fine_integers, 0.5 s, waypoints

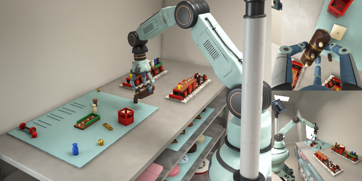R 500 -157 133, -17 4 -98, 97 -15 -17, 45, tips 0 -35 147, 22 17 145, -22 18 145. Base. Camera -183 981 683, 50 -78 -39, -84 -54 1
50019,-15701,13271,-22746,-19539,1615,4501,0,-3499,14674,2248,1741,14500,-2195,1753,14515,0,0,0

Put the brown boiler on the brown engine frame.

46225,-34603,14478,-22313,-20360,887,3045,0,-2351,14375,1862,1072,14295,-1718,1050,14279,0,0,0
